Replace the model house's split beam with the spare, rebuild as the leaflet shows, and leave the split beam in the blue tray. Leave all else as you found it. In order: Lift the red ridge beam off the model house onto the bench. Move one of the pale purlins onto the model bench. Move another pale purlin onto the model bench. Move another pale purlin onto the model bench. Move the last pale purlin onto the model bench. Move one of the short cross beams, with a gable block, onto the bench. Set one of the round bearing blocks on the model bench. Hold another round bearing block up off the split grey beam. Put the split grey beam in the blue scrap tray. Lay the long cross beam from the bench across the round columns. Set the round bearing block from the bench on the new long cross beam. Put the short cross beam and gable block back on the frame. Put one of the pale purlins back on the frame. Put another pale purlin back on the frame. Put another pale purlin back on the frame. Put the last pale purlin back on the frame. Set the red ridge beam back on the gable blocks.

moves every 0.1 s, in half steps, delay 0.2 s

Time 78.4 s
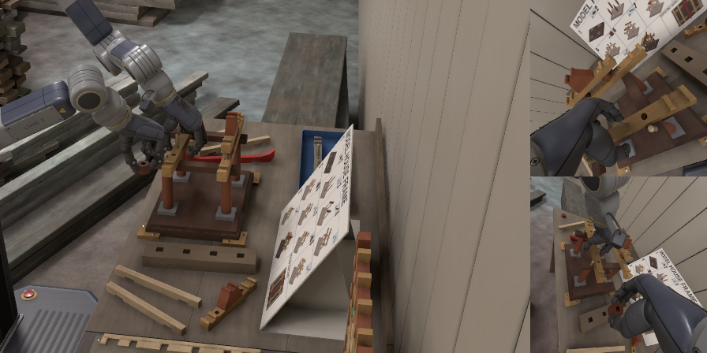C532 R442694576500600500577500564017t516530624i524562626m506563625r490543556l478542551e356676541 L455714630484597516401484500038t515480624i524427625m506427625r490459566l479461559e408681693

L497490503493506493500
Rt500509498i499497499m500495498 L500490503491506492500
Rt500508498 L499492501491506492500
Rt500507498i499498499m500496498 L497492503493506493500
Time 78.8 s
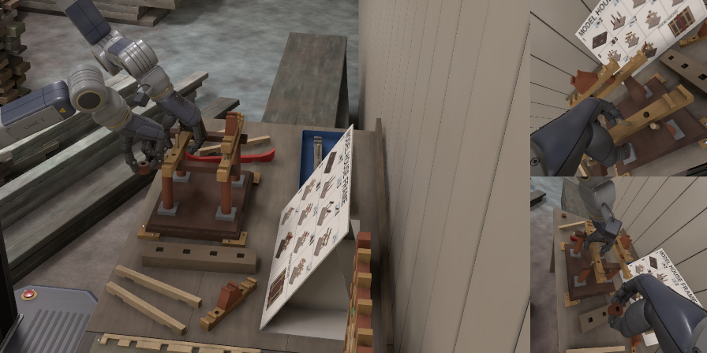C532 R442694576500600500577500564018t515529624i524562626m506563625r490543556l478542551e356676541 L456713630491599510401490506038t515480624i524427625m506427625r490459566l479461559e405683696

Rt500506498i500498499r500500501 L497492503493506493500
Rl501499501 L500492503493506493500
Rt500508498i500497499 L500490503493506493500
Rt500511497i499496499m500494498 L499492504493506493500
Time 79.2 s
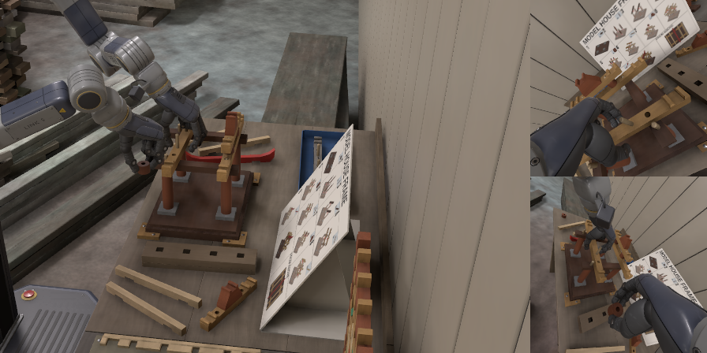C532 R442694576500600500577500564019t515529624i524562625m506563625r490543557l478541552e356676541 L456711630496600504401496511038t515480624i524427625m506427625r490459566l479461559e402684699

Rt500513497i499495499m500493498r499500499l500501500 L497492503493504493500
Rl500501499 L499494501496502496500
L497498500
Rt501511497
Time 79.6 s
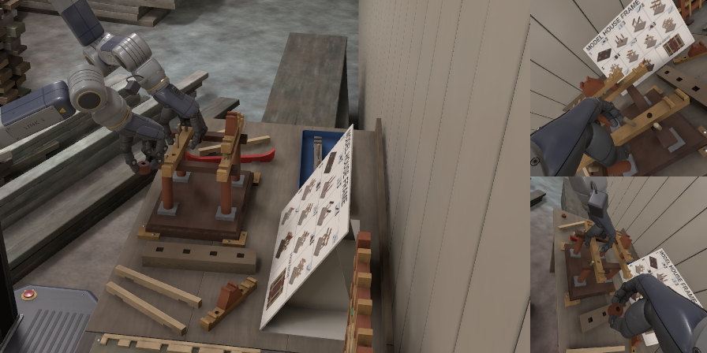C532 R442694576500600500577500564018t515530624i524562625m507563625r490543556l478542551e356676541 L456710630500600500401500514038t515480624i524427625m506427625r490459566l479461559e399686701

Rt501510498i499496499m499494498
Rt501508498i499497499m499495498 Lt500496500i499504500m500504500
Rt501507498 Lt500489500i499511500m500511500
Rt500506498i500498499m500496498 Lt500489500i500511500m500511500
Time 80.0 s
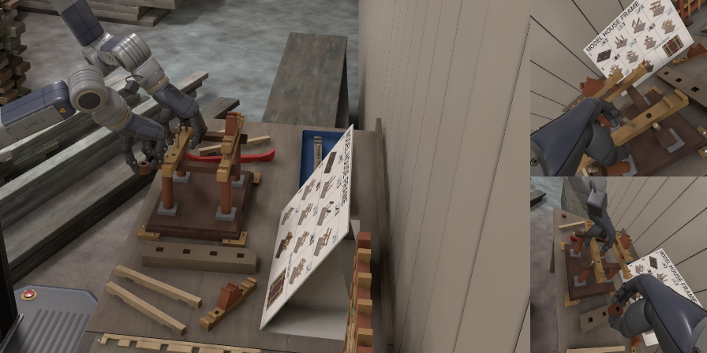C532 R442694576500600500577500564018t515529624i523562625m506563625r489543556l478542551e356676541 L456710630500600500401500514034t515478624i524429625m506429625r490459566l479461559e399686701

Rr500500501l501499501 Lt501498500i500501500m500501500
Rt500507498m500496498 Lt501492498i500502499m500503499r500500498l500500498
Rt500510498i499496499m500494498 Lt502486496i499505498m500506497r500500497
Rt501512497i499495499m500493498r500500499l500501500 L500496503t501484495i499508498m499508497r500500497l501500497
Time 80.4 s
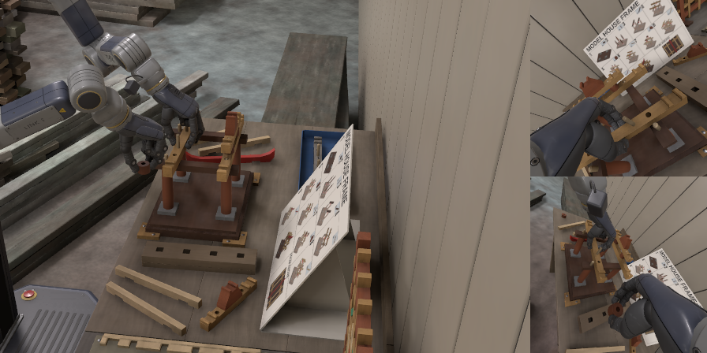C532 R442694576500600500577500564018t515529624i524562625m506563625r490543557l478541552e356676541 L456710630500600500401500514019t515470624i524435625m506435625r490459565l479461558e399686701

Rt501513496m500493497l500501499 L499482501t501486496r500500497
Rr500501499 L496468502r500500497l501499498
Rt501511497 L489468503500498500500l500500498
Rt500510498i499496499m500494498 L480474504500496500500r500500497l500500498
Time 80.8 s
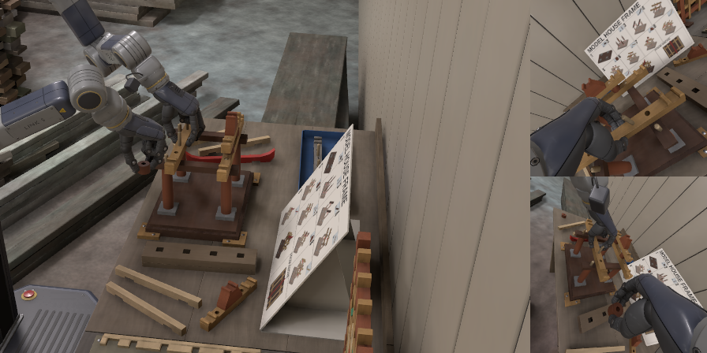C532 R442694576500600500577500564018t515530624i524562625m506563625r490543556l478542551e356676541 L456706630500600500401500514017t515468623i524436625m506436625r490459561l479460556e401685700

L473484505500494500500l500500498
L473494505500494500500
Rt501509498 L483500504i499507498r500499498l500499498
Rt501508498i500497499m499495498
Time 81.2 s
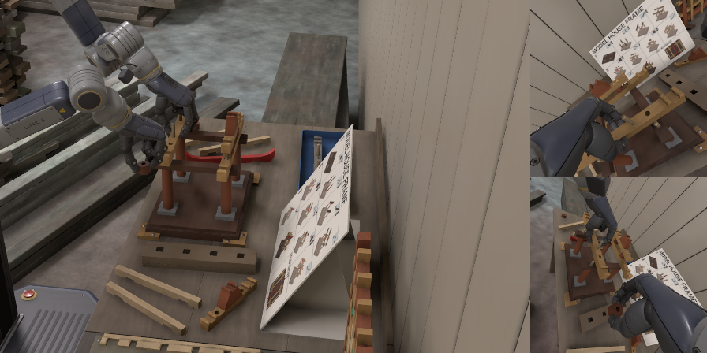C532 R442694576500600500577500564018t515530624i523562626m507563625r490543556l478542551e356676541 L451703630500600500400500510017t515468623i524436625m506436625r490459559l479460553e400686700

Rt501507498
Rt500507498m500496498 Lr500499499l500499499
Ri499498499r500499501l500500501 L497498503
Rm500495498
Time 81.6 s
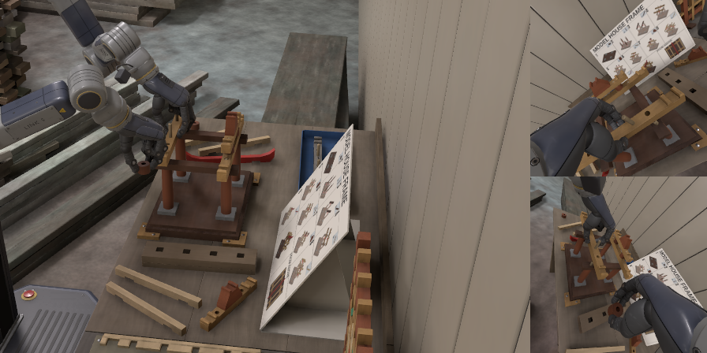C532 R442694576500600500577500564018t515529624i524562625m506563625r490543556l478542551e356676541 L451703630500600500400500510017t515468623i523436625m506436625r490458557l478459552e399686699

Rt500509498i499497499 L496500502r499499499
Rt501510497i499496499m500494498r500501499l501500499 L496500502500502500500
Rt501511497i499495499 L496502502
Rm500493498 L497504503500502500500
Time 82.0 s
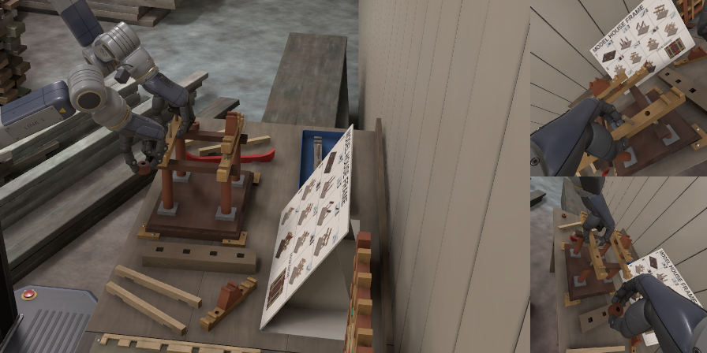C532 R442694576500600500577500564018t515529624i523562625m506563625r490543557l478542552e356676541 L450703630500600501401500510017t515468623i523436625m506436625r490457556l478458551e399686700

L497508503
L497510503
L497508503
Rt500509498i500496499m499494498 L497504503
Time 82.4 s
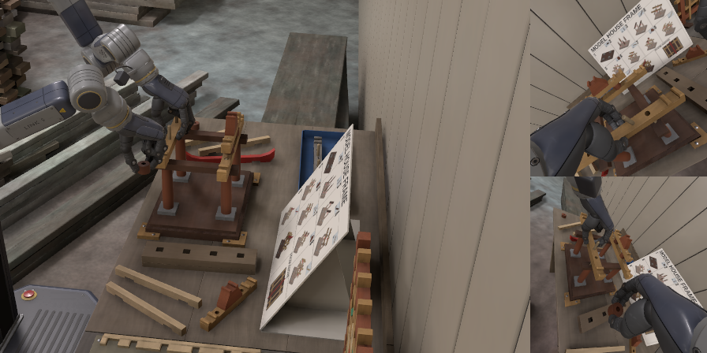C532 R442694576500600500577500564018t515530624i523562625m507563625r490543556l478542551e356676541 L450705631500600501401499511017t515468623i523436625m506436625r490457556l478458551e398687700

hold
Rt500508498i500497499m500495498
Rm500495498
Rt500508498i499498499 L497500500
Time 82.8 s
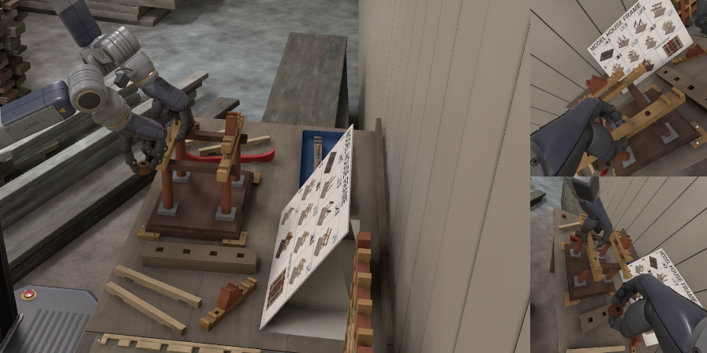C532 R442694576500600500577500564018t515529624i524561625m506563625r490543556l478542551e356676541 L450706631500600501401499511017t515468623i523436625m506436625r490457556l478458551e397687700

Rt500507498m500496498 L497506500500502500500
Rl500500501 L496512502e497500506
Rt501508498m500495498 L497514503
Rt501510498i500496499 L499514501
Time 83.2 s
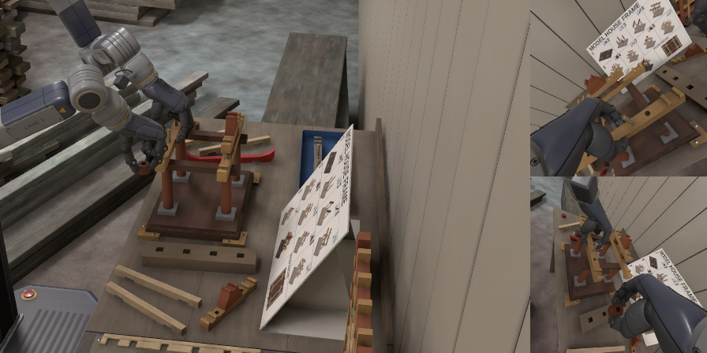C532 R442694576500600500577500564018t515529624i523562625m507563625r490543556l478542551e356676541 L450708630499600501401499512017t515468623i523436625m506436625r490457556l478458551e397687701

Rt501512497m499493498 L499508501t500487496
Ri499495499l500500499 L497502503
L497500503
Rt500510497i499496499m500494497
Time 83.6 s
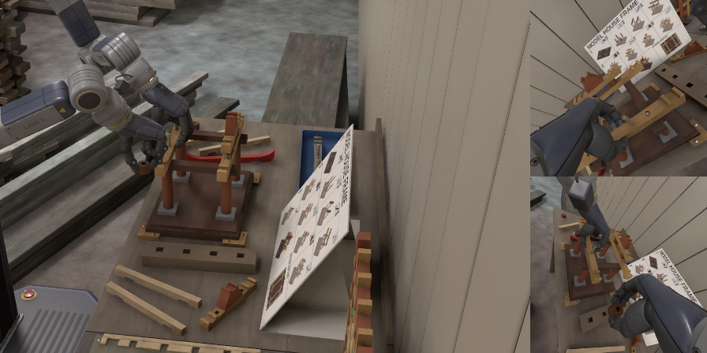C532 R442694576500600500577500564018t515530624i524562625m506563625r490543556l478542551e356676541 L450710631499600501401499512017t515468623i523436625m506436625r490457556l478458551e396688701

Rt500509498
Rt500508498i500497499m500495498
L499500501t500491498i499505499m500505499
Lt500497500i500502500m500501500
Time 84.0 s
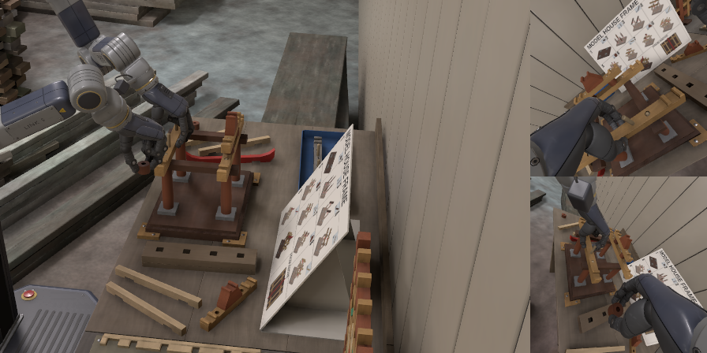C532 R442694576500600500577500564018t515529624i524561625m506563625r490543556l478542551e356676541 L450710631499600501401499512017t515468623i523436625m506436625r490457556l478458551e395688701

Lt500501500i500499500m500499500
Lt500502500i500497500m500497500
Lt500503500i500496500m500496500
Lt500505500i500495500m500495500r500500501
Lt500508500i500494500m500493500r500502504l500500503
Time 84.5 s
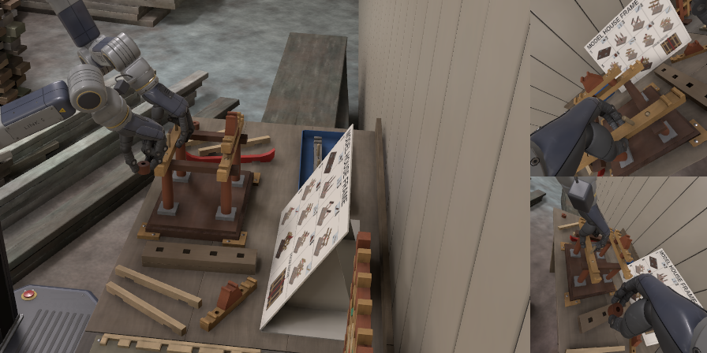C532 R442694576500600500577500564018t515529624i524562625m506563625r490543556l478542551e356676541 L450710630499600501401499512022t515471624i523434625m506434625r490457556l478458551e396688701

Lt500507500i500495500r500501503l500501504
Lt500505500i500496500r500501507l501502506
Lr500501505
L497494503r500501505l500500502
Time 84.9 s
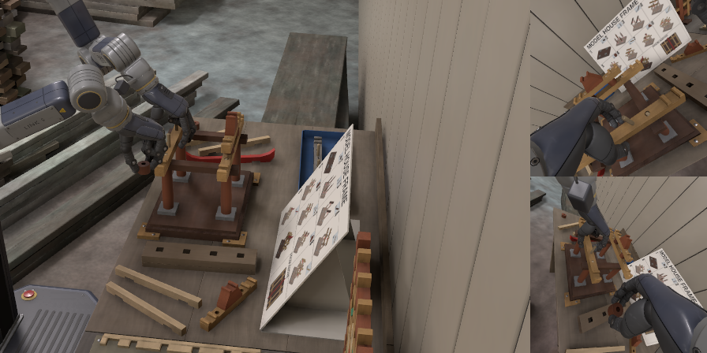C532 R442694576500600500577500564018t515529624i524562625m506563625r490543556l478542551e356676541 L450710630499600501401499512036t514478624i523427625m506427625r490459559l478459554e395688701

L497480503r500500502l500500502
R497498506 L499460501t501501500r500500502
R501498520 L499440501500502500500
R505496539 L498432509
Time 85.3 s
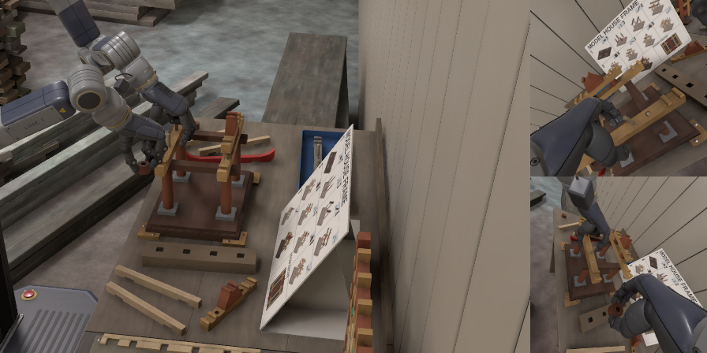C532 R442694576500600500577500564018t515529624i524562625m506563625r490543556l478542551e356676541 L450706631499600501401499512039t515480624i523426625m506426625r490460565l478460559e398687701

R509492568 L500448530500504500500m501499500l501501501
R508490592 L503468557500508500500e489502533
R510490604 L503488586500510500500e457516550
R512490606 L503500606500512500500e430526550
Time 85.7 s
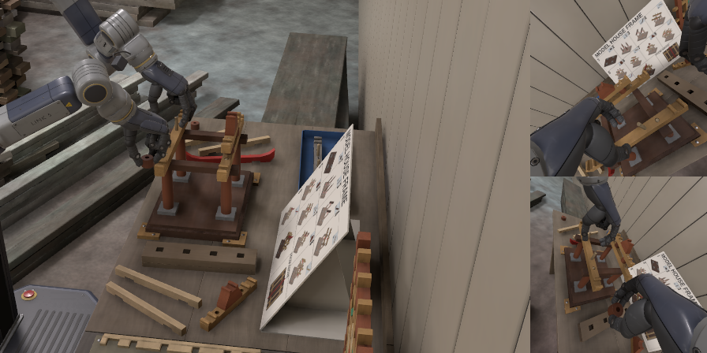C532 R444693587500600500577500564018t515529624i524562625m506563625r490543556l478542551e363676542 L450695635500600501401499514040t515481624i523426625m506426625r490460566l479461560e400685703

R513490604500502500500 L504504612500514500500e415528539
R512492600 L504502612500514500500e418522525
R511496589 L505502610501514499500e425518511
R509502570 L505504610501514499500e439514504
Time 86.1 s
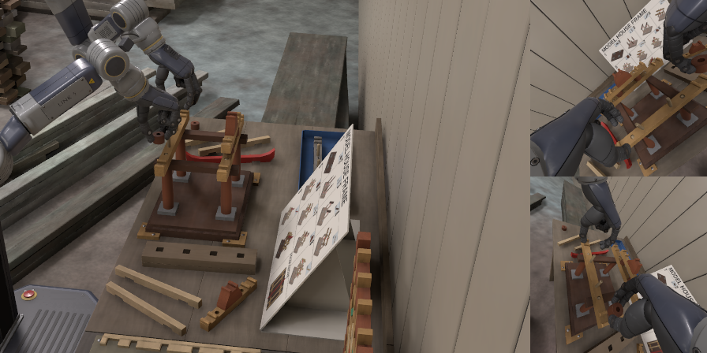C532 R447691612499600500578501563018t515529624i524562625m506563625r490543556l478542551e379674547 L452695660499600500403499525040t515481624i523426625m507425625r490460566l479461560e383690711

R503514541 L504504612501516499500
R499522516 L505504613501516499500
R497514503 L505504610501516501500
L504504609501516501500
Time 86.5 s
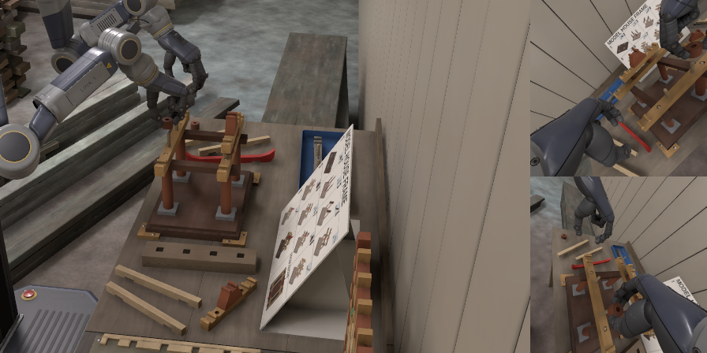C532 R449694623499600500578501563018t515529624i524562625m506563625r490543556l478542551e385675551 L454696685500600500407500536040t515481624i523426625m507425625r490460566l479461560e372693712

L504510609501516499500
L503522606501516499500
L502540599501516501500e494490530
L500558589501516501500e490492523
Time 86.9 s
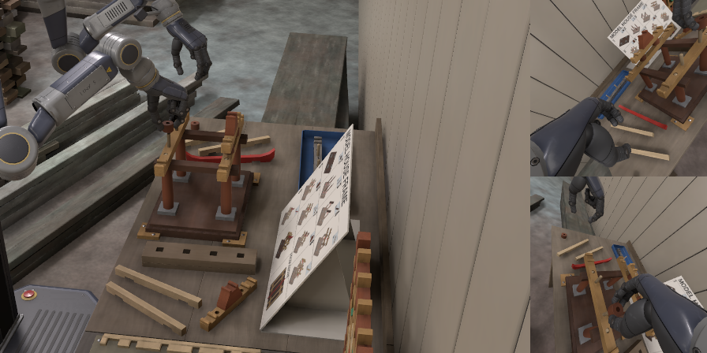C532 R449694623500600500578500563018t515529624i524562625m506563625r490543556l478542551e384675551 L455698706500600500411500546040t515481624i523426625m507425625r490460566l479461560e371691717

L498578571501516499500e487500505
L497592554501514499500
L496598540501514499500
L496600531501514499500
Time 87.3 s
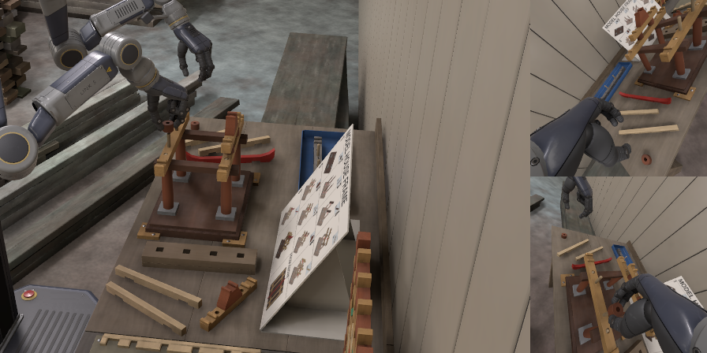C532 R449694623500600500578500563018t515529624i524562625m506563625r490543556l478542551e384675551 L455716725500600500418500558040t515481624i523426625m507425625r490460566l479461560e369691719

L496600526500512500500
L497592521501510501500
L496568513503506500500
L496544504501502499500
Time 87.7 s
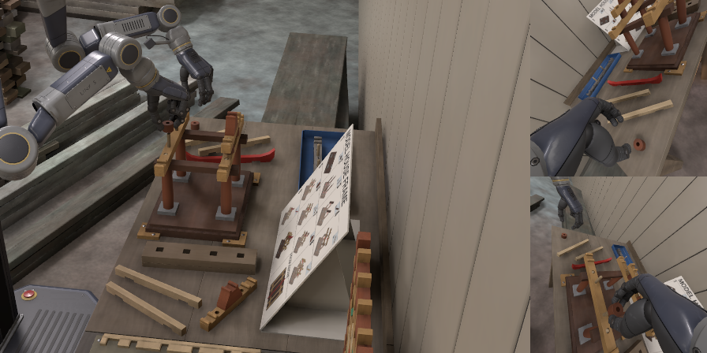C532 R449694623500600500578500563018t515529624i524562625m506563625r490543556l478542551e384675551 L455735731500600499423500564040t515481624i523426625m507425625r490460566l479461560e369691719

L497520497
hold
hold
hold
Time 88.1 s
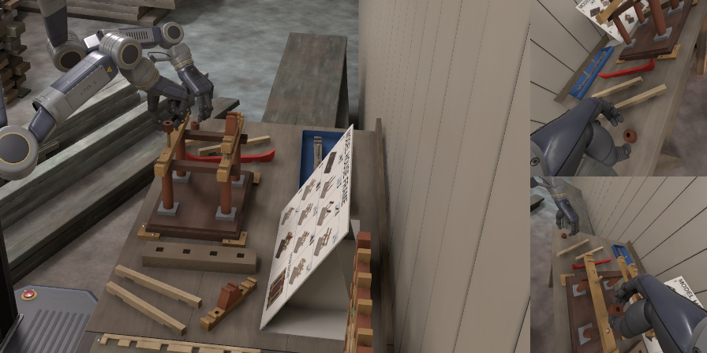C532 R449694623500600500578500563018t515529624i524562625m506563625r490543556l478542551e384675551 L455744732500600500425500566040t515481624i523426625m507425625r490460566l479461560e369691718

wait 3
R497500497
hold
L499498499
hold
